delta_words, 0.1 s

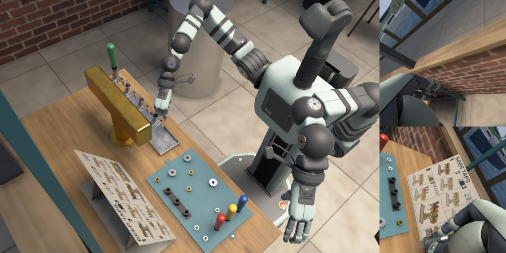R -32 941 720, 0 100 -1, -29 -1 -96, 2, tips 13 26 105, 14 43 106, 5 38 52, -9 36 47. L 271 694 247, -1 100 0, 8 1 100, 81, tips 13 10 103, 18 -89 104, 3 -89 105, -11 -90 102. Base. Camera 1237, 5 81 58, 100 -7 0

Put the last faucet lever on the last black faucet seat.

R left 30 up 9 away 24 tipaway 0 close 2t501511497i501492497m500500500r500500500 L left 1 B500500500
